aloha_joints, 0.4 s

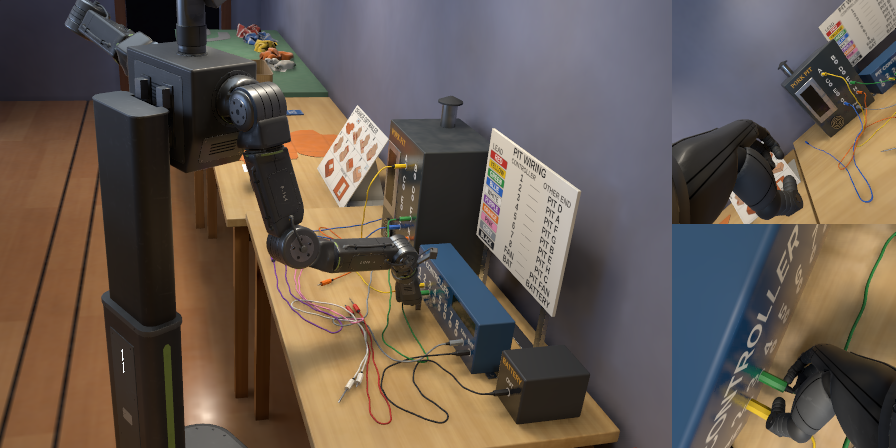R joints 1 15 12 77 28 -57 118, 496 -346 43, 75 47 -47, -24 -47 -85, 10, tips 15 24 90, 14 56 91, 5 36 63, -8 34 56, -18 32 50. L joints 25 107 -54 135 21 -6 64, 401 299 353, 29 -17 -94, -82 47 -34, 13, tips 14 -22 90, 14 -58 92, 5 -37 62, -8 -34 55, -18 -33 50. Torso joints 932. Base. Camera -832 -1374 994, 64 65 -42, 73 -68 5
[0.432, 1.860, -0.937, 2.358, 0.362, -0.112, 1.109, 0.16, 0.014, -0.022, 0.090, 0.014, -0.058, 0.092, 0.005, -0.037, 0.062, -0.008, -0.034, 0.055, -0.018, -0.033, 0.050, 0.024, 0.257, 0.209, 1.339, 0.493, -0.997, 2.055, 0.12, 0.015, 0.024, 0.090, 0.014, 0.056, 0.091, 0.005, 0.036, 0.063, -0.008, 0.034, 0.056, -0.018, 0.032, 0.050, 0.932, 0.000, 0.000, 0.000]

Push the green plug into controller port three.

[0.433, 1.860, -0.939, 2.358, 0.361, -0.111, 1.110, 0.17, 0.014, -0.021, 0.090, 0.014, -0.058, 0.092, 0.005, -0.036, 0.062, -0.008, -0.034, 0.055, -0.018, -0.033, 0.050, -0.035, 0.334, 0.132, 1.526, 0.412, -1.117, 1.985, 0.16, 0.015, 0.022, 0.090, 0.014, 0.056, 0.091, 0.005, 0.036, 0.063, -0.008, 0.034, 0.056, -0.018, 0.033, 0.050, 0.932, 0.000, 0.000, 0.000]
